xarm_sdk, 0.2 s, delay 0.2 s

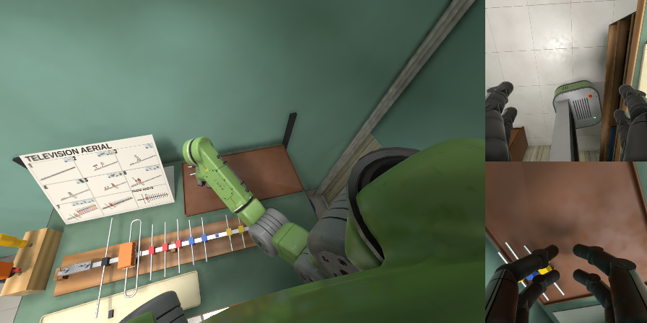R 515 -73 72, 20 -6 -98, -77 61 -19, 17, tips 18 -16 147, 18 17 147, -18 16 147, -18 -16 147. L 19 541 134, 0 0 -100, 96 -28 0, 126, tips 18 74 147, 18 -74 147, -18 -74 147, -18 74 147. Base. Head -25 55. Camera 97 -29 762, 52 -24 -82, -42 -91 0
right.set_servo_cartesian([514.9, -73.5, 71.6, -169.0, 4.3, -127.9])
right.set_gripper_position(114)
right.move_thumb(18.3, -16.4, 146.8)
right.move_index(18.4, 16.6, 146.9)
right.move_middle(-18.4, 16.5, 146.7)
right.move_ring(-18.4, -16.5, 146.7)
left.set_servo_cartesian([19.4, 541.2, 134.4, -179.9, -0.2, 73.7])
left.set_gripper_position(850)
left.move_thumb(18.4, 74.0, 146.6)
left.move_index(18.4, -74.1, 146.5)
left.move_middle(-18.4, -74.1, 146.5)
left.move_ring(-18.4, 74.1, 146.5)
base.move(0.0, 0.0, 0.0)
head.move(-25.0, 55.1)

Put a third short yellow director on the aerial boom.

right.set_servo_cartesian([587.2, -61.3, 59.2, -168.0, 0.2, -108.0])
right.set_gripper_position(102)
right.move_thumb(18.3, -16.8, 146.9)
right.move_index(18.4, 15.7, 147.0)
right.move_middle(-18.4, 16.6, 146.8)
right.move_ring(-18.4, -15.7, 146.7)
left.set_servo_cartesian([19.9, 541.3, 134.1, -179.9, -0.1, 73.7])
